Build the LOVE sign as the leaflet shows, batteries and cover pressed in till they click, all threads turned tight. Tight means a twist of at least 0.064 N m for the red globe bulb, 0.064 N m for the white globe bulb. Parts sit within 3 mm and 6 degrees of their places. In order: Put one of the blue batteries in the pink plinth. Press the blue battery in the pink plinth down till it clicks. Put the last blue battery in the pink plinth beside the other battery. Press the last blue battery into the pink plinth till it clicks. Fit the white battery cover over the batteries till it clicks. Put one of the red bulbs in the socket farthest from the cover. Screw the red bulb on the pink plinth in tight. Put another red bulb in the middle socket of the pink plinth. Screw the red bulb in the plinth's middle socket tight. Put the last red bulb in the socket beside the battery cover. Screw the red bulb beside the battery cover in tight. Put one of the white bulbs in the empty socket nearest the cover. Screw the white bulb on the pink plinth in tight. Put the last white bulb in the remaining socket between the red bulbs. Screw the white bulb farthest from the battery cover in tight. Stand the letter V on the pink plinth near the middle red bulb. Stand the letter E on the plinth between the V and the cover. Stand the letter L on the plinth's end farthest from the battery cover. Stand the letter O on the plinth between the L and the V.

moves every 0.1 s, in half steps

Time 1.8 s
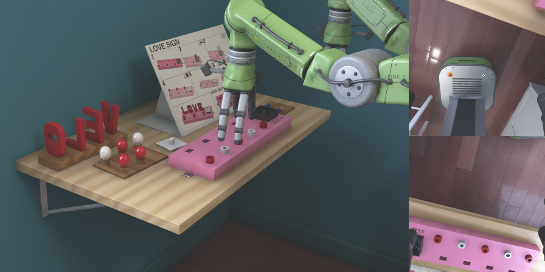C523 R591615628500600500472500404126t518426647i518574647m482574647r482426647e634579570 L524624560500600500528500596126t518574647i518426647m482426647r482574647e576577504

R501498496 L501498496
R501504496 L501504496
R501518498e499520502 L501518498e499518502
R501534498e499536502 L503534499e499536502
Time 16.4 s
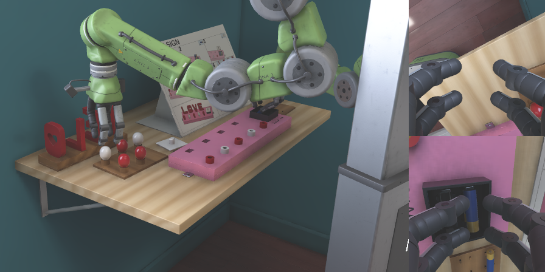C523 R554662696471594519421466550011t518486646i518513646m482514646r482485646e607619618 L448637566500600500454500589029t518523647i518477647m482477647r482523647e519595544

Rt500504500i500495500r500504500
Rt500504500i500495500m500495500r500504500
Rt500504500i500495500m500495500r500504500
Rt500504500i500495500m500495500r500504500
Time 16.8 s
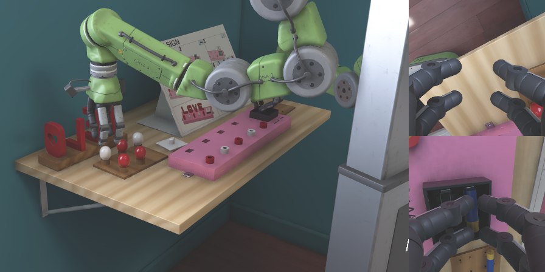C523 R554662696471594519421466550000t518491646i518508647m482509647r482489646e607619618 L448637566500600500454500589029t518523647i518477647m482477647r482523647e519595544

Rt500504500i500496500m500495500r500504500
Rt500504500i500497500m500496500r500504500
R500502500498500495500r500505500
R499510502493500489500t500503499i500494498m500496499r500504499
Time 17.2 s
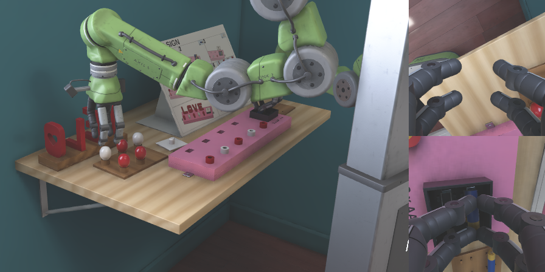C523 R554662696474595518420468551000t518494647i518507648m482506647r482493647e607619618 L448636566500600500454500589029t518523647i518477647m482477647r482523647e519595544

R499514502491500489500t500505498i500492497m500493497r500506498
R500516500
R500518500
R500520500
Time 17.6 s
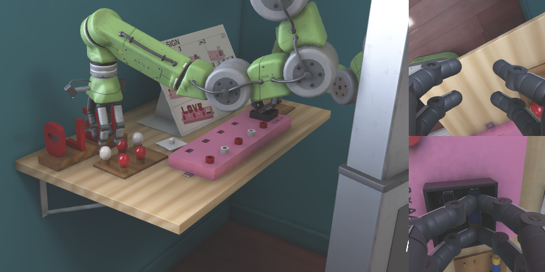C523 R554665696478596515419473552000t518494647i518506647m482506647r482493646e605618621 L448637566500600500454500589029t518523647i518477647m482477647r482523647e519595544

R500520500t500508496i500488494m500489495r500509496
R498524499t500507497i500489495m500491496r500509496
R498528499
R500534500
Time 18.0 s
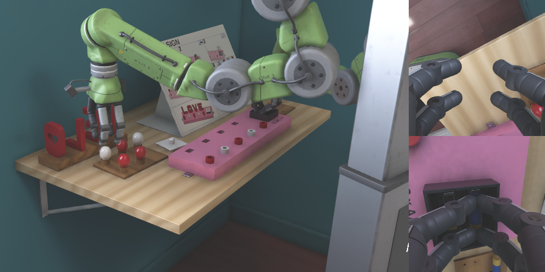C523 R554665696477596516419472552000t518494647i518506647m482505646r482492646e605619621 L448636565500600501454499589029t518523647i518477647m482477647r482523647e519595544

R500536500
hold
hold
R497518501
R497494501t500502498i500495497m500497498r500504499
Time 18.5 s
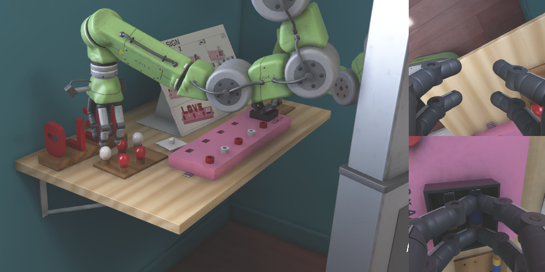C523 R554665696477596516419472552000t518494647i518506647m482505646r482492646e605619621 L448636565500600501454499589029t518523647i518477647m482477647r482523647e519596544

R499458504496500499500t500492499i500506499m500507500r500494500
R502426513499500497500t500486500i500514500m500515501r500487501
R512438544494500492500i500515501m500515501r500487501
R521470579490500486500t500492501i500511501
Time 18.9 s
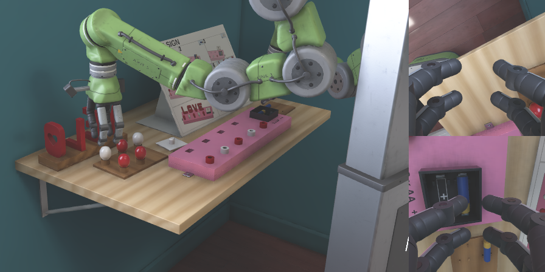C523 R554655701481597513418477552018t518482647i518516647m482516647r482483647e602615627 L448637566500600500454500589029t518523647i518477647m482477647r482523647e519595544

R523508599488498481500t500497500i500505500m500505500
R522536603488498481500
R520548594489500482500
R518548582493500485500
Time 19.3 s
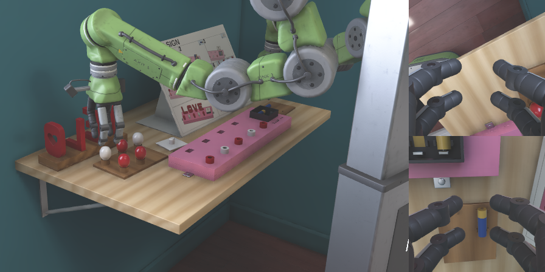C523 R560661722494600503416494553025t518479647i518521647m482521647r482479647e594604650 L448637566500600500454500589030t518523647i518477647m482477647r482523647e519595544

R515540556497500490500
R512530534500500494500
R506518513501500496500
hold
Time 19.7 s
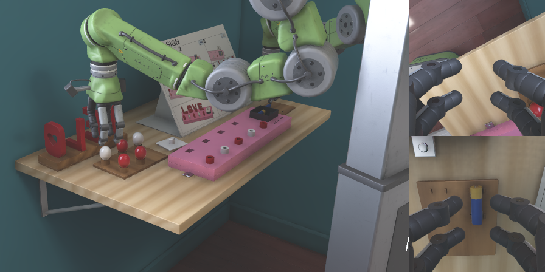C523 R562668731500600500415500553025t518479647i518521647m482521647r482479647e591597660 L448636566500600500454500589030t518523647i518477647m482477647r482523647e519595544

hold
hold
R500500500
hold
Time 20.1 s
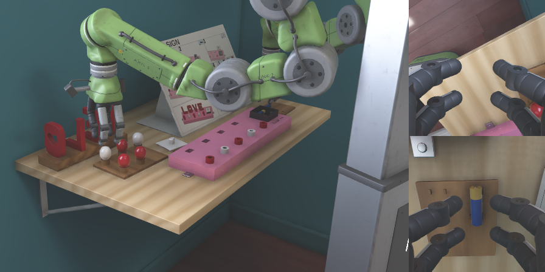C523 R562668731500600500415500553025t518479647i518521647m482521647r482479647e591597660 L448636566500600500454500589030t518523647i518477647m482477647r482523647e519595544

R501508498t500503499i500495499m500495499r500505499
R501526496t500513495i500481493m500481493r500519493
R501534496t500504499i500495498m500494498r500506498
R501530498t500512496i500482493m500482493r500518493
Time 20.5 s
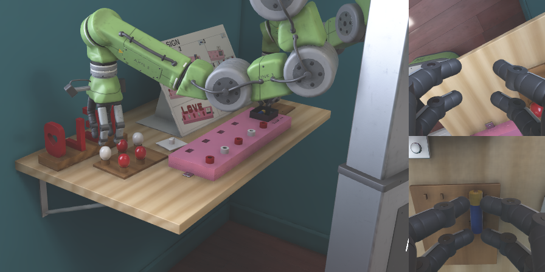C523 R562673731500600500415500553006t518488644i518509643m482509643r482491643e591597660 L448636566500600500454500589030t518523647i518477647m482477647r482523647e519595544

R501518498t500494503i500509504m500509504r500491504
R501508496r500491504
Rt500492503i500512504m500512504r500489504
Ri500510503
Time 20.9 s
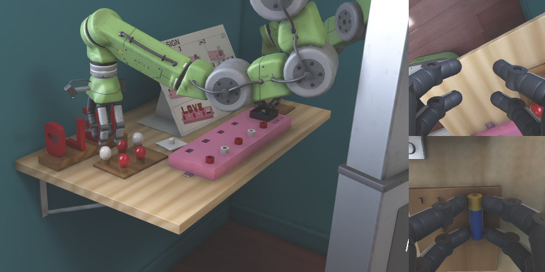C523 R562675731500600501415500553014t518482647i518512645m482517647r482483647e591597661 L448636566500600500454500589030t518523647i518477647m482477647r482523647e519595544

Rt500499500i500511503m500502500r500498500
Rt500506500i500501503m500494500r500506500
Rt500506500i500496501m500494500
Rt500505500i500494500m500494500r500506500
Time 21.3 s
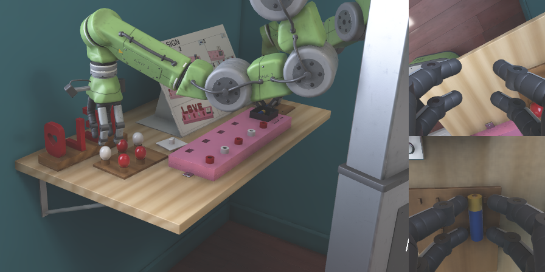C523 R562675731500600501415500553016t518485647i518517647m482516647r482484647e591597661 L448637566500600500454500589030t518523647i518477647m482477647r482523647e519595544

Rt500500499i500493499m500494499r500502499
Rt500502499i500497499m500498499r500503499
Rt500506498i500493497m500493497r500508497
Rt500508497i500491496m500491496r500511496
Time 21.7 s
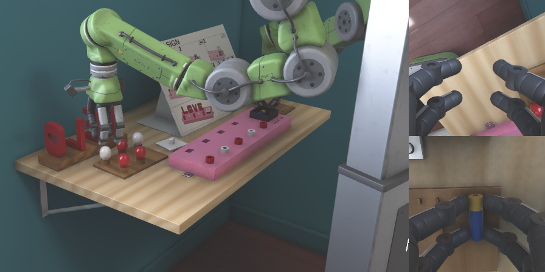C523 R562675731500600501415500553011t518486646i518513647m482513646r482486647e591597661 L448637566500600500454500589030t518523647i518477647m482477647r482523647e519595544

Rt500506498
R503496497t500506498i500490497m500491497r500509497
R503484497t500507498i500489496m500490496r500511496
R501466496500494500500t500508497i500488495m500488495r500512495
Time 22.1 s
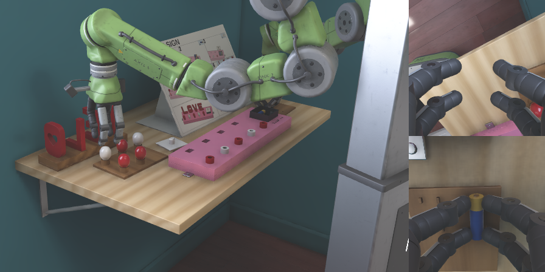C523 R562674731500600500415500553008t518488646i518512646m482512646r482487646e591598660 L448637566500600500454500589030t518523647i518477647m482477647r482523647e519595544

R500448494498486499500i500487495m500487495r500513495
R500444483497466497500t500509496i500486494m500486494r500515494
R497448472496436494500
R497460461492414493500
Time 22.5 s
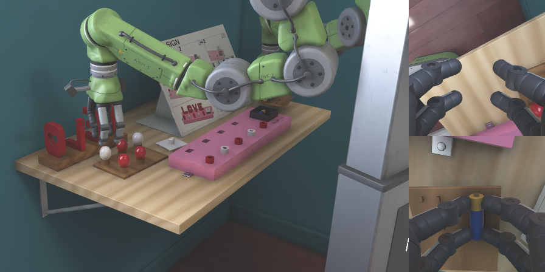C523 R562663728502600499404502529008t518488646i518512646m482512646r482487647e591598658 L448636566500600500454500589030t518523647i518477647m482477647r482523647e519595544

R495470458489404494500
R495482458487400494500
R497486459486400493500
R497488459482402496500
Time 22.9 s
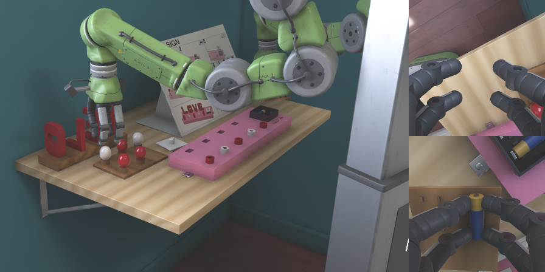C523 R561659719509599495410506457008t518488646i518512646m482512646r482487647e590596653 L448637566500600500454500589030t518523647i518477647m482477647r482523647e519595544

R495492458482402498500
R496494456481402500500
R496496456479402499500
R497496459477402500500
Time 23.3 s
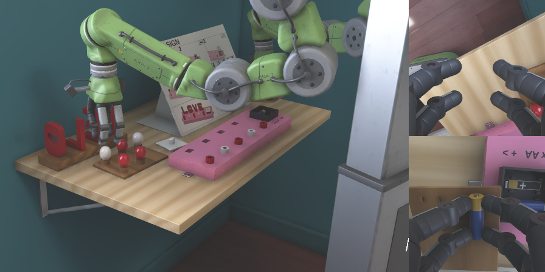C523 R560658710516598490462496408008t518488646i518512646m482512646r482487647e588594649 L448637566500600500454500589030t518523647i518477647m482477647r482523647e519595544

R497496459476402502500
R497496459473404503500
R495498458473404503500
R497500461473408505500
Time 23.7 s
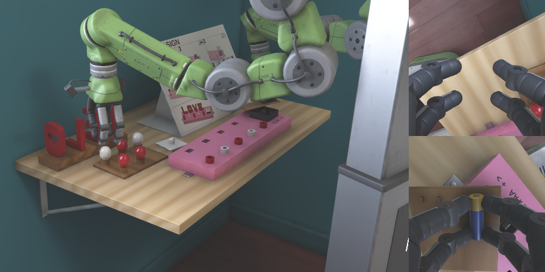C523 R559657701523596485533478408008t518488646i518512646m482512646r482487647e586590646 L448637566500600500454500589030t518523647i518477647m482477647r482523647e519595544

R499502461472414507500
R499506466475428506500
R498510476480446504500e493506495 Le497498501
R499508485487466502500t500510496i500486494m500492497r500509496e494514498
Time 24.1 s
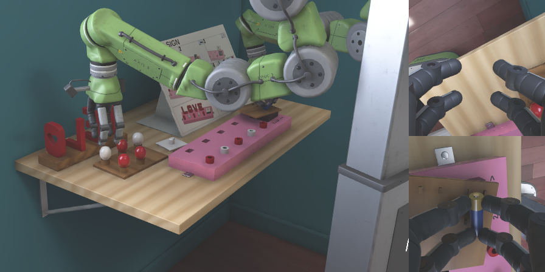C523 R558658695528594482573467440008t518488646i518512646m482508645r482491645e585588644 L448637566500600500454500589030t518523647i518477647m482477647r482523647e519595544

hold
hold
hold
R503500499502502505500
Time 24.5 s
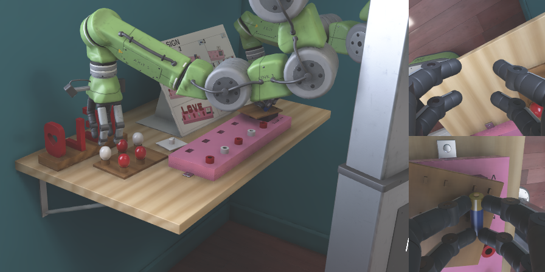C523 R558659694529594481579465449007t518488646i518512646m482508645r482491645e585589644 L448637566500600500454500589030t518523647i518477647m482477647r482523647e519595544

R504498499504506508500
R507498498505510510500
R508498496508514513500
R508498496509516516500
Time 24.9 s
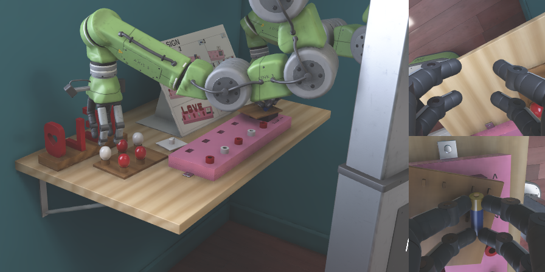C523 R558659694521596484577474442007t518488646i518512646m482508645r482491645e589592640 L448637566500600500454500589030t518523647i518477647m482477647r482523647e519595544

R508498496511518518500
R507500498508518520500
R509500499508518520500
R509500499506516519500
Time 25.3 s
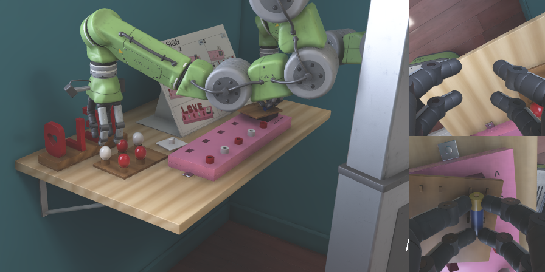C523 R559659693507599488572487432007t518488646i518512646m482508645r482491645e596597634 L448637566500600500454500589030t518523647i518477647m482477647r482523647e519595544

R507502498505514517500
R505500498504512514500
R503500497502510511500
R503500499502506507500t500510495i500485493r500508497
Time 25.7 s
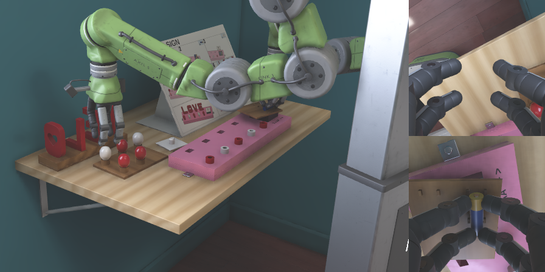C523 R560659693493599492565499424007t518488646i518512646m482508645r482491645e600601630 L448637566500600500454500589030t518523647i518477647m482477647r482523647e519595544

R503500499501504503500
R503500499
hold
hold
Rt500505498i500492497m500496498r500504498
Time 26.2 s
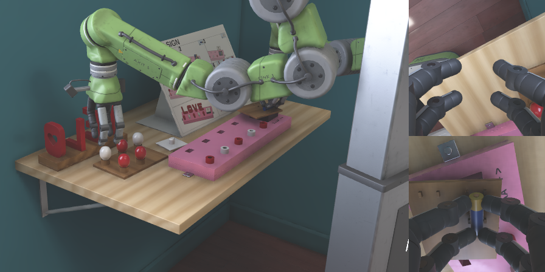C523 R560659693492599493564500423007t518488646i518512646m482508645r482491645e601601630 L448637566500600500454500589030t518523647i518477647m482477647r482523647e519595544

Rt500500501i500499500m500500501r500501500
Rt500499500i500501500m500501500r500499500
Rt500499500i500502500m500502500r500498500
Rt500498499i500502500m500503500r500497500
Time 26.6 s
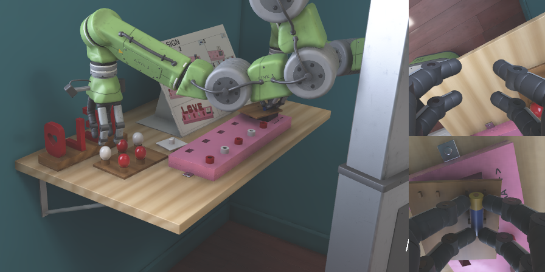C523 R560659693492599493564500423011t518487647i518514647m482509645r482491645e601601630 L448637566500600500454500589030t518523647i518477647m482477647r482523647e519595544

Rt500497499i500503499m500504500r500496500
Rt500491500i500508500m500511501r500489501
Rt500486500i500514500m500516501r500484501
Rt500483501i500518501m500520501r500480501
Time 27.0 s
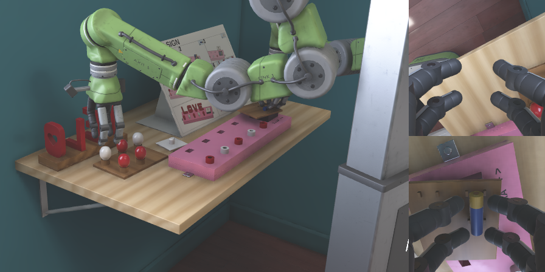C523 R560660693492599493564500423026t518478646i518521646m482518646r482481646e601601630 L448637566500600500454500589030t518523647i518477647m482477647r482523647e519595544

Rt500482500i500519500m500521500r500479500
Rt500482500i500519500m500521500r500480500
Rt500482500i500519500m500520500r500480500
Rt500482500i500519500m500520500r500481500
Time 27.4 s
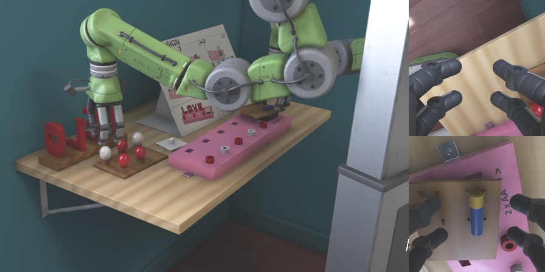C523 R560660693492599493564500423071t518456647i518543647m482543647r482457647e601601630 L448637566500600500454500589030t518523647i518477647m482477647r482523647e519595544

Rt500482500i500519500m500519500r500481500
Rt500484500i500517500m500518500r500483500
hold
Rm500506500
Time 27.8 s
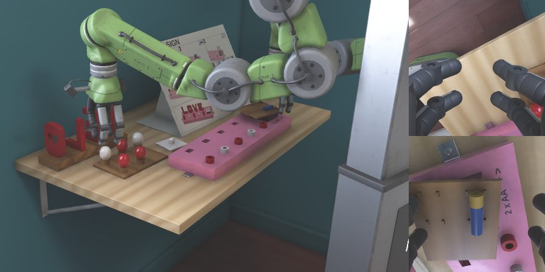C523 R560660693492599493564500423113t518435647i518564647m482564647r482436647e601601630 L448637566500600500454500589030t518523647i518477647m482477647r482523647e519595544

hold
hold
hold
hold
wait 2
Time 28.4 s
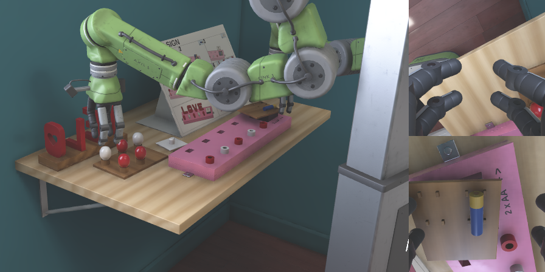C523 R560660693492599493564500423115t518434647i518565647m482566647r482435647e601601630 L448637566500600500454500589030t518523647i518477647m482477647r482523647e519595544

R503496499
R503492499
R501490498
R501492498
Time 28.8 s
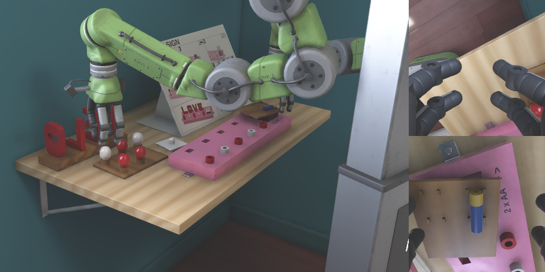C523 R560658693492599493564500423115t518434647i518565647m482566647r482435647e601601629 L448637566500600500454500589030t518523647i518477647m482477647r482523647e519595544

R498492499502500501500
R494494500503500499500
R491496501503500497500
R489498502503500497500
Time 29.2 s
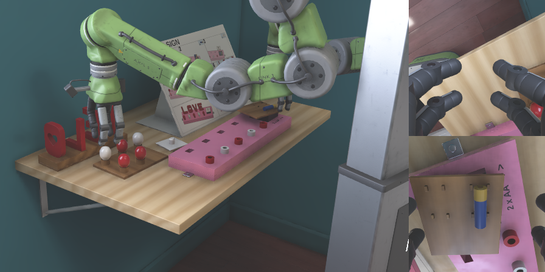C523 R559657694493600494564500423115t518434647i518565647m482566647r482435647e600601630 L448637566500600500454500589030t518523647i518477647m482477647r482523647e519595544

R489496502503500497500
R489496502504500495500
R489498501504500495500
R489498501503500497500
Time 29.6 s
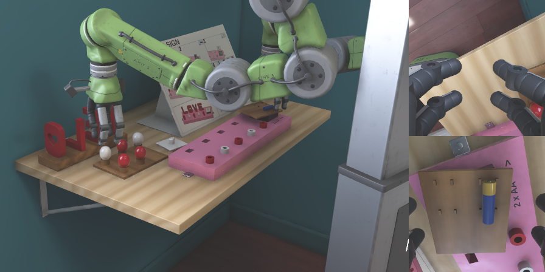C523 R556657694497600497564500423115t518434647i518565647m482566647r482435647e598600630 L448637566500600500454500589030t518523647i518477647m482477647r482523647e519595544

R491498501503500497500
R491498501503500497500
R493498502503500497500
R496498501
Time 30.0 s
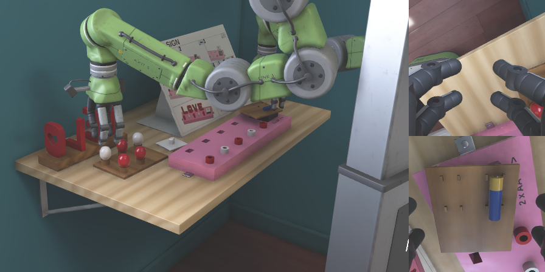C523 R554657695499600499564500423115t518434647i518565647m482566647r482435647e596600631 L448637566500600500454500589030t518523647i518477647m482477647r482523647e519595544

R496498501503500499500
hold
hold
R501498498
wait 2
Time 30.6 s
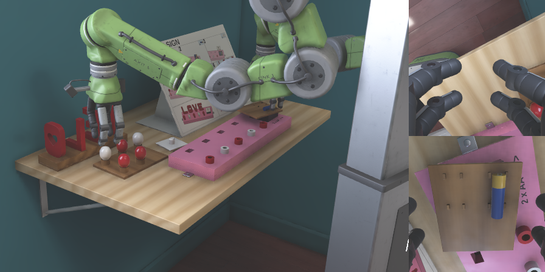C523 R553657695500600500564500423115t518434647i518565647m482566647r482435647e596600631 L448637566500600500454500589030t518523647i518477647m482477647r482523647e519595544

R500516500500498500500
R500530500
R503532499
R503522499
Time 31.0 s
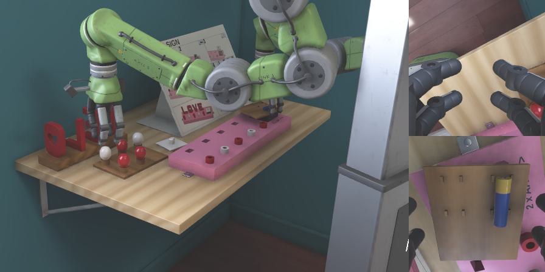C523 R553662695500600500565500424115t518434647i518565647m482566647r482435647e596602631 L448637566500600500454500589030t518523647i518477647m482477647r482523647e519595544

R503510499
hold
hold
Rt500506500i500496500m500495500r500504500
